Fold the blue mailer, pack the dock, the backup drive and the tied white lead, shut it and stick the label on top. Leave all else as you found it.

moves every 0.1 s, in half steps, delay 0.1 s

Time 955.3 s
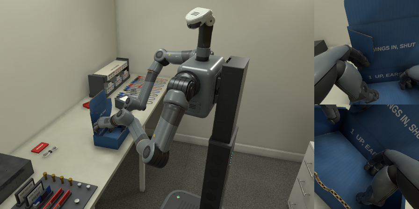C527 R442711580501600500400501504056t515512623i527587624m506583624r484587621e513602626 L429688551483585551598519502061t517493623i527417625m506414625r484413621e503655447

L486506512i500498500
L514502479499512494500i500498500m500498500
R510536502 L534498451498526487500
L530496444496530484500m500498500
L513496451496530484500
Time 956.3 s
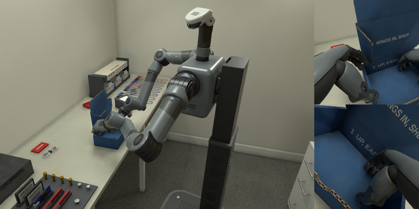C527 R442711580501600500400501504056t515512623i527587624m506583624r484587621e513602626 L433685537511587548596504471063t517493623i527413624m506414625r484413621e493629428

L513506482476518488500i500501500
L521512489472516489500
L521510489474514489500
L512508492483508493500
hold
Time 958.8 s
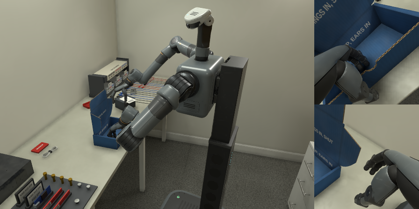C527 R440681624496594466400496501061t517508624i527586624m506586625r484587621e539586649 L450710556510599496591490461061t517493623i527415625m506415624r484413621e476642457

R480526479474526497500 L504532495
R483528480477524498500 Lm500497501
R487522488486516498500 Li500497501m500497501
Lm500496501
Li500496501m500495502
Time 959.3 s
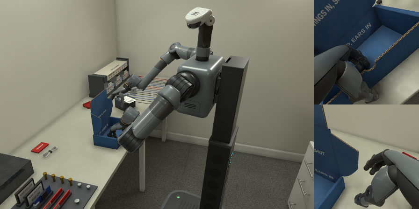C527 R436686619490586450402500519061t517508624i527586624m506586625r484587621e537596648 L450710556507600499592493461060t517493623i527417624m506416624r484413621e477643457

Li500495501
R496504502
Li501495500m500495501
R496506488 Li501494500m500494501
R497510468
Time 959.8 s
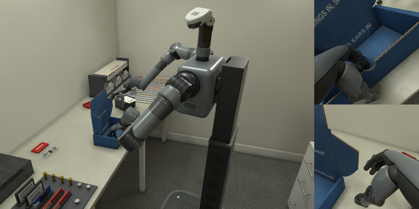C527 R436686619490586451402500519061t517508624i527586624m506586625r484587621e538597649 L450710556506600499592494461060t517493623i527416625m506416624r484413621e477643457

R510514459 Li501493500m500493502
R534514465500498500500
R545512470 Lm500493502
R543512465 Li501493500
R532510452i500499501 Li501492500
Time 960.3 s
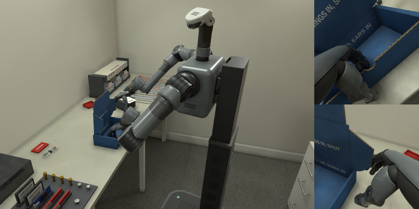C527 R444688609490587451402499519062t517508624i527588624m506586625r484587621e544601651 L450710556506600498592494461061t517493623i527416625m506415624r484413621e477644457

R518506439i500497501 L502530495m500492502
R507502434499506503500
R494500440500518509500i500498500e518558495 Li501492500m500492502
R487500448502526513500e516574487 Li501491500
R478500453503530514500i500498500e507578478 Lm500491502
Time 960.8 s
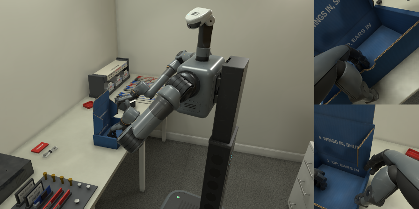C527 R448688595481587454404495529061t517508624i527586625m506586625r484587621e550610652 L450710556506600498592494461061t517493623i527415625m506415624r484413621e477644457

R469500457504532516500e494574471
R459500460505530515500e479568463 L500530496
R450504467505526513500i500501500e468558458
R441510476503522510500i500502500e459546456
R446512487501516506500i500503500e463530463 Li501492500
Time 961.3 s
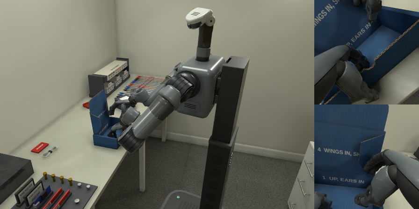C527 R438687585459584465417481552060t517508624i527583625m506586625r484587621e547628644 L450710556506600498592494461062t517493623i527414625m506414624r484413621e477644457

R468510494i500503500
R506504508499494498500i500503500m500501500 L500530496
R549498522497478490500 Lm500493502
R563496535495468485500m500501500
R547496544493464481500 Li501494499
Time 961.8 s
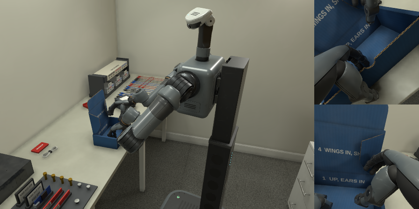C527 R441687586463585463414483548061t517508624i527586625m506586625r484587621e547629644 L450710556506600499592494461064t517493623i527413625m506413624r484413621e477644457

R529496548493464481500e515412539 Li501495499m500494502
R521492554495464482500e500396531
R527490558503470483500 Li500497500m500494503
R542490552513482486500i500499500 Li500497500m500494503
R553492547525492487500
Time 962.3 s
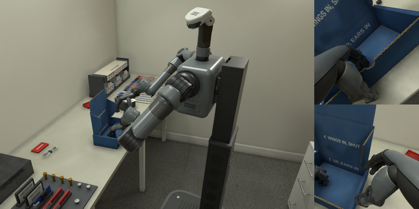C527 R452685599488588455402498521062t517508624i527587625m506586625r484587621e551606653 L450710556506600498592494461063t517493623i527412624m506414624r484413621e477643458

R548496545532500488500 Li500498500
R533496551535504489500
R518498558537506490500e496454497
R508498563537508490500e488458495 Li500499500m500493503
R504498565537510490500
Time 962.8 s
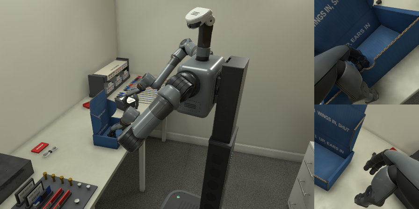C527 R463683614496599483403500523062t517508624i527586625m506586625r484587621e555591655 L450710556506600498592494461063t517493623i527412625m506414624r484413621e477643458

R503500550528506493500 Li500500501
R499502525513502495500
hold
Lm500492503
Li500501499
hold
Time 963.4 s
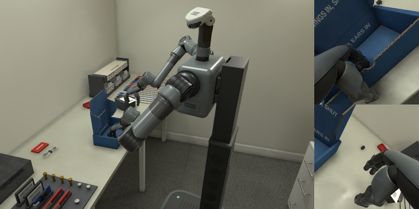C527 R464682623500600500404500527062t517508624i527586625m506586625r484587621e554586655 L450710556506600498592494461063t517493623i527413625m506414625r484413621e477643458

hold
R496502500
Lm500491502
hold
R496502502
Li500501500m500491503
R499502507t500502500i500498500m500498500r500498500 L503522492
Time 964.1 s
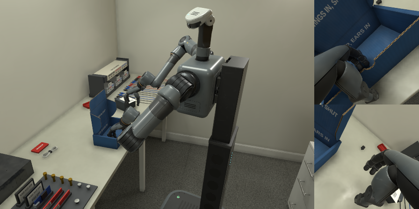C527 R464682623500600500404500527062t517508624i527586625m506586625r484587621e554586655 L450710556506600498592494461062t517493623i527414624m506414624r484413621e477643458

R510498533500496500500t500503500i500499500m500499500 L503488492i500501501m500490503e488486495
R526494561500492500500t501511500i500495500m500497500 L501446493e479472490
R536490576500490500500t500502500i500499500m500499500 L499410494m500498500e479464486
R542488578500490500500t500498500 L507398487498500496500m500506498e482462482
R543488575500490500500 L510410475496498497500m500508498e487462475
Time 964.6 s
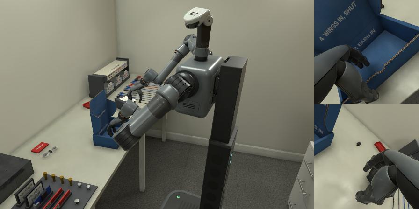C527 R470681635500600500402500521053t517514624i527583625m506584625r484585621e563583656 L450697554510599496591489461066t517493623i527414625m506407627r484413621e474639456

R540490574501492497500 L509430460495496496500
R538492575501492497500 L505462435492490493500m500503499
R536490576500490500500 L499490413488486490500
R538490575500490500500e538486494 L483500405489484488500
R538490575500490500500e530486494 L468500411493486490500
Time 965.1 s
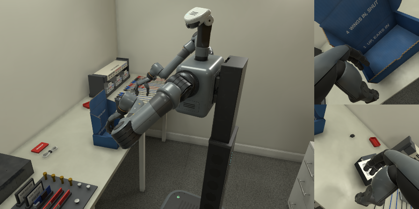C527 R481678656500600500401500512057t517510624i527584625m506584625r484585621e576577656 L451685538516598491593482469062t517493623i527415625m506414624r484413621e475629445

R530496572501492497500e511482495 L450494433500490500500
R516500566502492499500e487478496 L439488455507496510500
R511504562e473476496 L437486465508500516500
R510502555502496499500e479486497 L443488471508500516500
R511502548501496497500 L451488478508500516500
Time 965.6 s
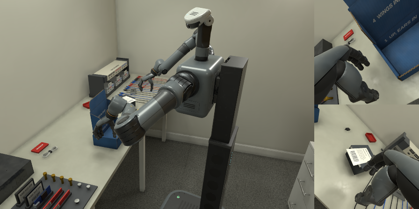C527 R487677674500600500400500506057t517510624i527584625m506584625r484585621e577572654 L437682523512599495596487474062t517493623i527415625m506414624r484413621e480616432

R511502548499496498500 L453488479505500515500
R515504560499494498500 L446484465505500513500
R515504573500492500500 L439478446505500509500
R515504582500492500500 L434468437
R515504582500492500500 L433460440e505430488
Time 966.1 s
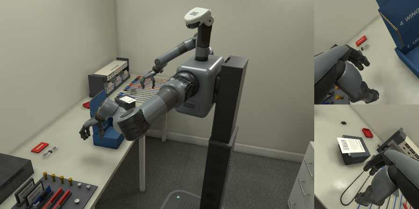C527 R490678691501600500400501501057t517510624i527584625m506584625r484585621e577578656 L422678513501600500596499474062t517493623i527415625m506414624r484413621e483607427

R512504581500492500500e471536506 L425456453
R513502583500492500500e462536506 L416456471
R512502586501492502500e461546502 L410456483
R518506583500494500500e461564502 L411462489
R514504558500496500500 L440472492
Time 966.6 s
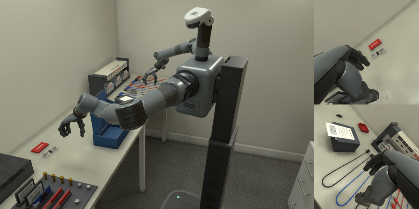C527 R494678713500600500400500493057t517510624i527584625m506584625r484585621e570590657 L400666503501600500596499474062t517493623i527415625m506414624r484413621e482597428

hold
L500498496
hold
hold
hold
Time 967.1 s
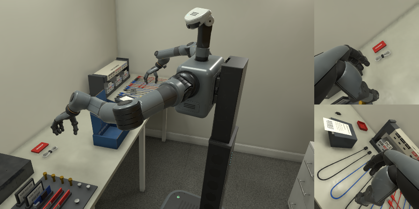C527 R496678718500600500400500492057t517510624i527584625m506584625r484585621e566596657 L395663502501600500596499474062t517493623i527415625m506414624r484413621e479599430

hold
R503498501 L503498501
R504496500 L504498498
hold
L502500499
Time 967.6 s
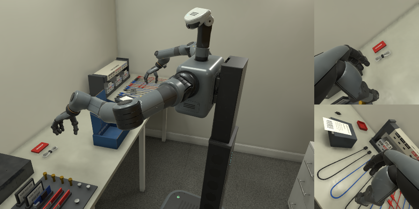C527 R496678718500600500400500492057t517510624i527584625m506584625r484585621e566596657 L395663502501600500597499474062t517493623i527415625m506414624r484413621e479599429

hold
hold
B506500499
B518500498
R498502501 B532500496
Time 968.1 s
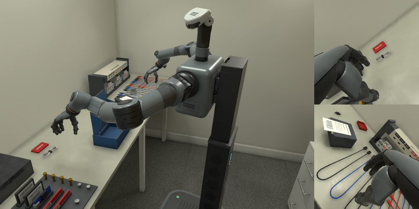C527 R495678719500600500400500492057t517510624i527584625m506584625r484585621e565596658 L394663503501600500596499474062t517493623i527415625m506414624r484413621e479599430

B544500495
B553500494
B558500494
B560500494
B558500494
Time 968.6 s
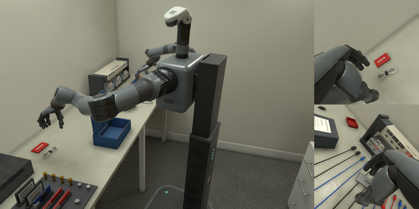C527 R474679732500600500400500494057t517510624i527584625m506584625r484585621e546596669 L370664518501600500596499472062t517493623i527415625m506414624r484413621e456599442

B553500494
B545500495
B534500496
B521500497
B508500499
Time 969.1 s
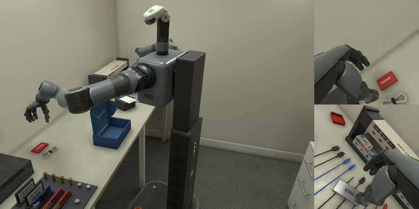C527 R456679745501600499400501496057t517510624i527584625m506584625r484585621e525596681 L347664533502600500596498470062t517493623i527415625m506414624r484413621e431599456

hold
hold
hold
hold
hold
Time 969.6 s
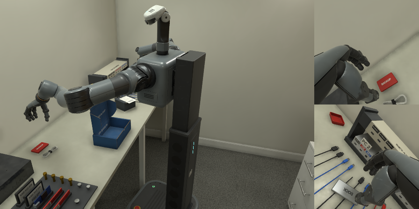C527 R457678745500600500400500496057t517510624i527584625m506584625r484585621e524596682 L348663533501600500595499470062t517493623i527415625m506414624r484413621e429599457

hold
hold
hold
hold
R498502501 L498502501
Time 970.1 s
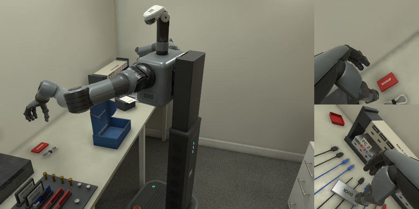C527 R456678745500600500400500496057t517510624i527584625m506584625r484585621e524596682 L347663533501600500596499470062t517493623i527415625m506414624r484413621e429599457

R500510500e500510500 L500510500e500510500
R502526499e503526501 L502526499e500526500
R502540499e500540500 L502542499e500540500
R500550500e496548500 L498550501e498548501
R498554501e496552500 L498554501e498552501
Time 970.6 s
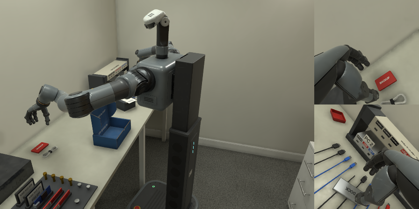C527 R456685745500600500400500496057t517510624i527584625m506584625r484585621e524601682 L348670533501600500596499470062t517493623i527415625m506414624r484413621e429604457

R498550501e500550500 L500548500e500548500
R500546500e500546500 L502546499e500546500
R502538499e500540500 L502540499e500540500
R502526499e504532500 L500528500e500532500
R500510500e503516501 Le500518500
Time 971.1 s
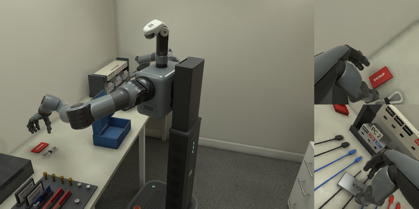C527 R456698745500600500400500496057t517510624i527584625m506584625r484585621e523614682 L347683533501600500596499470062t517493623i527415625m506414624r484413621e429617457

R500502500
hold
hold
hold
R497528486500502500500t500501500r500499500
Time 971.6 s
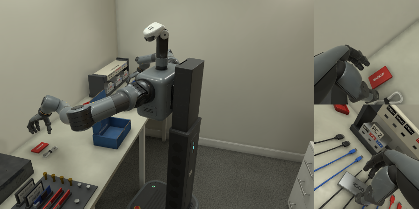C527 R456698745500600500400500496057t517510624i527584625m506584625r484585621e524615682 L347683533501600500595499470062t517493623i527415625m506414624r484413621e429619457

R494550476500504500500t500500499e515518499
R497546481t500500499
R499528494t500499500
R499522498
R500522500
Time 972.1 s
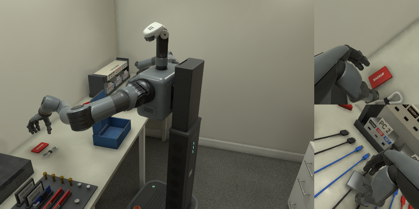C527 R455707742500600500400500498057t517510623i527584625m506584625r484584621e525619682 L347683533501600500596499470062t517493623i527415625m506414624r484413621e429619457

R499522498
R500520500
R500512500
Re506510499
hold
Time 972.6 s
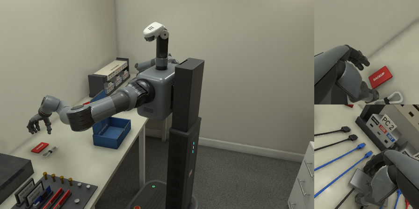C527 R455711742500600500400500498058t517510624i527584625m506584624r484584621e523623681 L347683533501600500596499470062t517493623i527415625m506414624r484413621e429619457

hold
Rt500501500i500499500
hold
Rt500503500i500497500m500497500r500497500
R502504499t500505500i500495500m500495500r500495500
R502502499
Rt500505500i500495500m500495500r500495500
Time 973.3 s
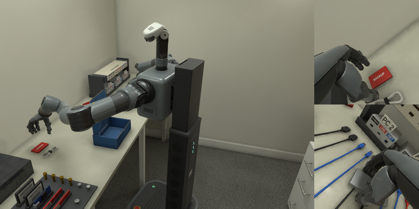C527 R455711741500600500400500498052t517512624i527581625m506580624r484580621e524623681 L347683533501600500596499470062t517493623i527415625m506414624r484413621e429619457

Rt500504500i500495500m500495500r500495500
Rt500504500i500495500m500495500r500495500
Rt500504500i499495500m500495500r500494500
Rt500499500i499494500m500501500r501494500
Ri499494500r500499500
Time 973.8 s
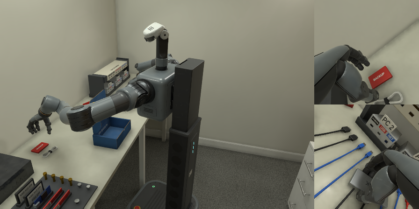C527 R455711741500600500400500498043t517515624i526575625m506574625r485573622e524623682 L347683533501600500596499470062t517493623i527415625m506414624r484413621e429619457

Ri500497500
R503502501t500510499i500497499m500497500r500498499
R503496501t501518497i499493498m500494499r500497499
R501488502t502522496i499489498m500493499
R498482501i499489498r500496499
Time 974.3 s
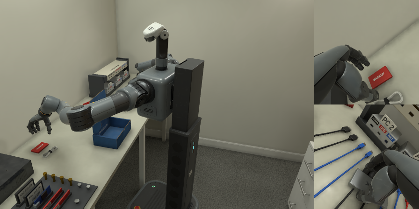C527 R455711741500600500400500498040t517517623i526573625m506574624r485573621e525623682 L347683533501600500596499470062t517493623i527415625m506414624r484413621e429619457

R500478500t501521496i499488497m500494498
R500470500
R500464500
R500458500m500495499
R500460500
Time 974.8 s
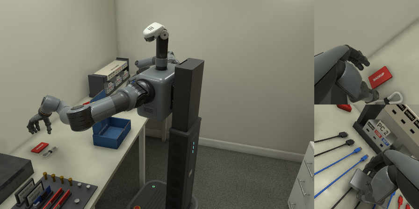C527 R455703742500600500400500498040t516517623i526573624m506573624r485572621e527619682 L347683533501600500595499470062t517493623i527415625m506414624r484413621e429619457

R500474500
hold
R500498500
hold
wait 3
R501498497
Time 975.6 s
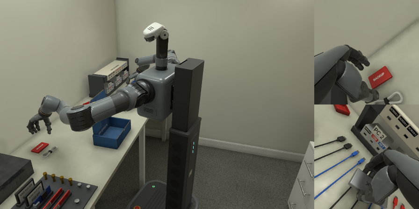C527 R455699741500600500400500498040t516517623i526573624m506573624r485572621e529616682 L347683533501600500596499470062t517493623i527415625m506414624r484413621e429619457

hold
hold
hold
R497496499 L500498500
R497488499e496486502 L500490500e498488501
R500478500e496474502 L500478500e498476501
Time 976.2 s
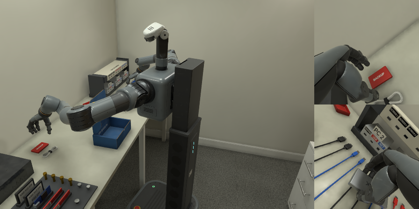C527 R455698741500600500400500498040t516517623i526573624m506573624r485572621e530616682 L347683533501600500596499470062t517493623i527415625m506414624r484413621e429619457

R502466499e500464500 L502466499e500466500
R502458499e502458499 L502458499e500458500
R500448500e503450501 L500448500e500452500
R500444500e504448500 L500444500e500450500
R500446500e503450501 L500448500e502450499
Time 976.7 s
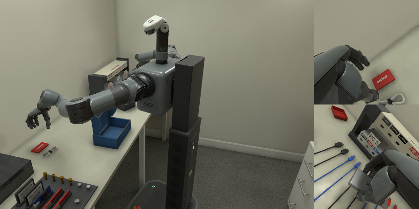C527 R455689741500600500400500498040t516517623i526573624m506573624r485572621e529606682 L347673533501600500596499470062t517493623i527415625m506414624r484413621e429609457

R500450500e502452499 L502450499e500452500
R500454500e500454500 L499454498e500454500
R502456499e500454500 L499456498e500456500
R502456499e500454500 L500458500e500456500
R500456500e502458499 L500458500e500458500
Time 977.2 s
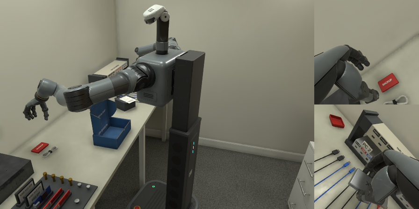C527 R455675741500600500400500498040t516517623i526573624m506573624r485572621e530593682 L347660533501600500596499470062t517493623i527415625m506414624r484413621e429596457

R500458500e500458500 L500458500e500458500
R500458500e500456500 L502458499e500458500
R500456500e500454500 L502456499e500456500
R500454500e500454500 L500454500e500454500
R500454500t503521496i499489498m500494499r500497499e500454500 L500454500e500454500
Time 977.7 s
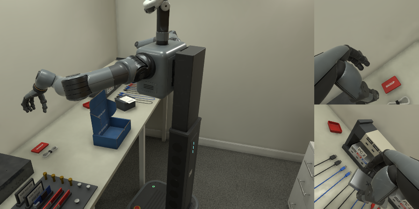C527 R455664741500600500400500498040t516517623i526573624m506573624r485572621e530581682 L347648533501600500596499470062t517493623i527415625m506414624r484413621e429584457

R500452500e502454499 L500454500e500454500
R502456499e500454500 L500458500e500456500
R502464499e497460499 L500466500e501460502
R500476500e497472499 L502476499e500472500
Re499486503 L500488500e499484498
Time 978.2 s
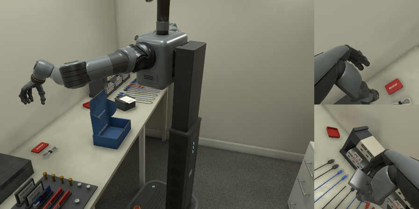C527 R455652741500600500400500498040t518517623i526573625m506573625r485572621e529569682 L347637533501600500596499470062t517493623i527415625m506414624r484413621e429572457

Le498498501
hold
hold
hold
R508504458
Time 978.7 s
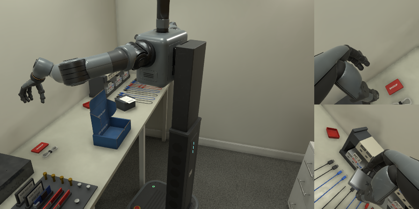C527 R455651741500600500400500498040t518517623i526573625m506573625r485572621e529567682 L347636533501600500596499470062t517493623i527415625m506414624r484413621e429571457

R514514417t501521496r500498500
R521518395500502500500
R519516396
R517518397500500500500
R516520400500500500500
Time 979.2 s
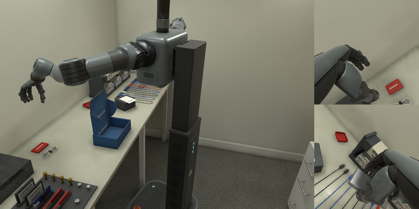C527 R458655722500600500400500499040t517517623i526573625m506573625r485573621e542559680 L347635533501600500595499470062t517493623i527415625m506414624r484413621e429571457

R516520404
R516518409500500500500
R515516419
R512512427
R509512435
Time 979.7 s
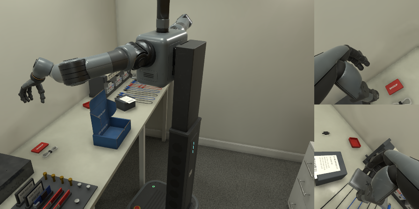C527 R463660697500600501400500499040t517517623i526573625m506573625r485573621e551554677 L347635533501600500595499470062t517493623i527415625m506414624r484413621e429571457

R509512435498502501500
R511514429 L500500500
R512514427
R501514419501500502500
R487516408
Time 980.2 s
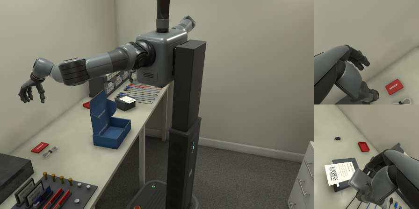C527 R466663678501600500400501500040t517517623i526573625m506573625r485573621e557557676 L347635533501600500595499470062t517493623i527415625m506414624r484413621e429571457

R480522403495502496500
R481528404491502487500
R483534405487500480500
R488536405487498475500
R493536403494498479500
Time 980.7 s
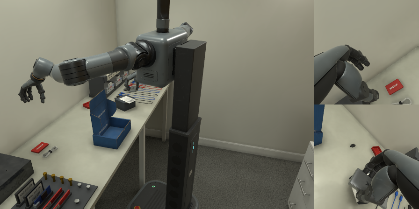C527 R462670653509599495400509501040t517517623i526573625m506573625r485573621e552569678 L347635533501600500596499470062t517493623i527415625m506414624r484413621e429571457

R498534403501498488500
R504534402505500497500
R506534402508500503500
R506534401509500500500
R504532402508498498500
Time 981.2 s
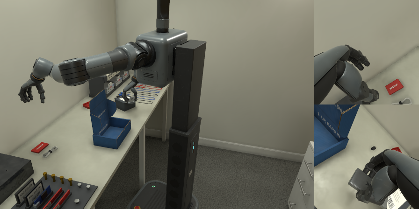C527 R462680627518598495402518500040t517517623i526573625m506573625r485573621e542590678 L347635533501600500596499470062t517493623i527415625m506414624r484413621e429571457

R503524400506498504500
R504518397506500512500
R501512396505504522500
R498508398501510529500t500521496m500494498r500497499e501578436
R485506400498512523500
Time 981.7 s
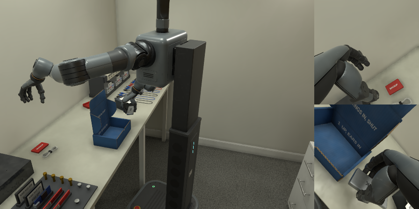C527 R462687599511599501401511501040t517517623i526573625m506573625r485573621e537614666 L347636533501600500596499470062t517493623i527415625m506414624r484413621e429571457

R473504402497510513500
R454504409499508503500
R439504419500506500500e432550424
R424504433500508500500e424536431
R416504449500510500500e428526433
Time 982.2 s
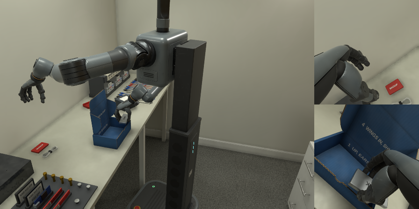C527 R452688574500600500401500510040t516517623i526573625m506573624r485573621e527632646 L347635533501600500596499470062t517493623i527415625m506414624r484413621e429571457

R439502468498508501500e453514452
hold
hold
Rt503521496m500493498
hold
